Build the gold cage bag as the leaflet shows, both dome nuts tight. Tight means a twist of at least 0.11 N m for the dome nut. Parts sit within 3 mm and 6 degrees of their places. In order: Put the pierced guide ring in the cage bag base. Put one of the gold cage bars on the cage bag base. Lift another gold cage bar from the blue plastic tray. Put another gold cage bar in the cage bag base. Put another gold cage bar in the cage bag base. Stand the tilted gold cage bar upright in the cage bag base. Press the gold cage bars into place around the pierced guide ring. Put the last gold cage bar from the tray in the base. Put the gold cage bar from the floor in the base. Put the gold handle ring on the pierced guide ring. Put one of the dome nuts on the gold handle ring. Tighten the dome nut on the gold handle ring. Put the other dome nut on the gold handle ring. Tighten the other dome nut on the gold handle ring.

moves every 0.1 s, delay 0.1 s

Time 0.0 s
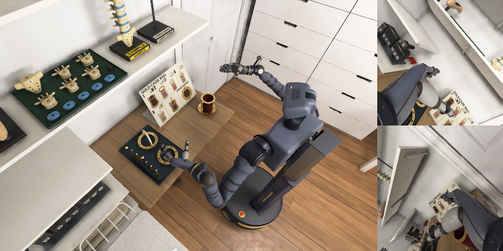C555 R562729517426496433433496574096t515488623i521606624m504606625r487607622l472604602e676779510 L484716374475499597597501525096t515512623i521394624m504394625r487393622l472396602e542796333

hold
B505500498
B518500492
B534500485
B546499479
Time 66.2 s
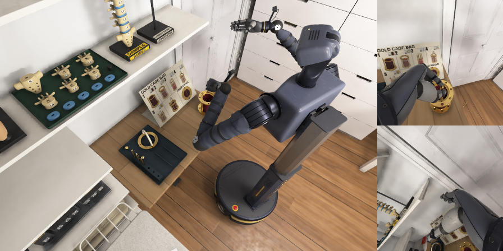C555 R571670546415504447447509584096t515488623i521606624m504606625r487607622l472604602e684712518 L542738494530581550582504443000t515465625i516444626m507456567r490459560l479460554e517737389

L499508499
hold
L500501500500501500500
L500500500
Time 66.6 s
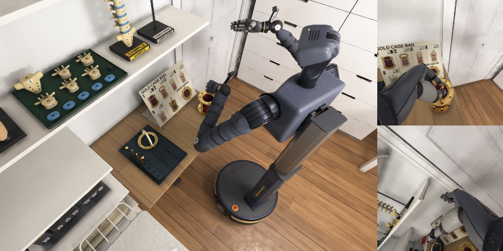C555 R571670546415504447447509584096t515488623i521606624m504606625r487607622l472604602e684712518 L542741494531581550582504443000t515465625i516444626m507456567r490459560l479460554e518738388

hold
hold
L500503500501500498500i501505499
L500507500501500497500t502495499m500500501
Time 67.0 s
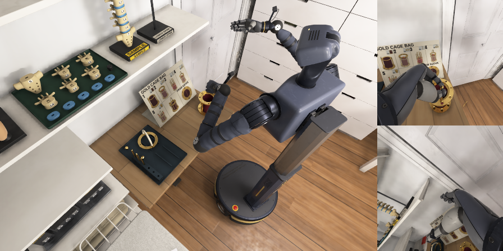C555 R571670546415504447447509584096t515488623i521606624m504606625r487607622l472604602e684712518 L542741494531581550581504442000t515465625i516444626m507456567r490459560l479460554e517738388

L500510500r500500501
L500510500t501496499m500500502l500500501
L500514500
L500521499i500504499r500500501
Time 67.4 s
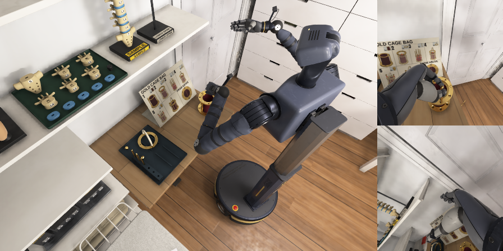C555 R571670546415504447447509584096t515488623i521606624m504606625r487607622l472604602e684712518 L542745494533580550582503442000t516465625i516444626m507456569r490459561l479460555e518738385

L500531499
L501538500e508505487
L501534500
L500526499m500500501l500500501
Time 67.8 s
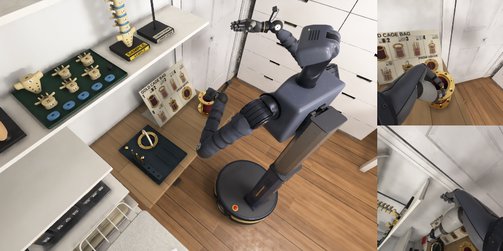C555 R571670546415504447447509584096t515488623i521606624m504606625r487607622l472604602e684712518 L542759494533580550581503442000t515465625i516443626m507456569r490459561l479460555e522740381

L500519499
L500513500
L500507500
hold
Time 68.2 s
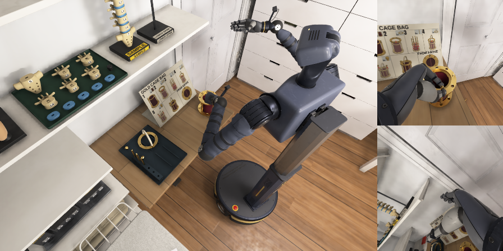C555 R571670546415504447447509584096t515488623i521606624m504606625r487607622l472604602e684712518 L542767494533580550581503442000t515465625i516443626m507456570r490459562l478460556e524742378

hold
hold
Lt500498499i500502499
Lt500499500i500501500
Lt500502500i500498500
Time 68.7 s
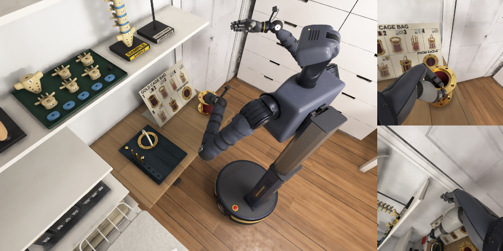C555 R571670546415504447447509584096t515488623i521606624m504606625r487607622l472604602e684712518 L542767494533580550581503442000t515465625i516443626m507456570r490459562l478460556e524742378

Lt500503500i499497500
Lt500504500i499496500
Lt500507500i499491500m500500501r500500501l500500501
Lt500510500i499488499m500500502r500500502
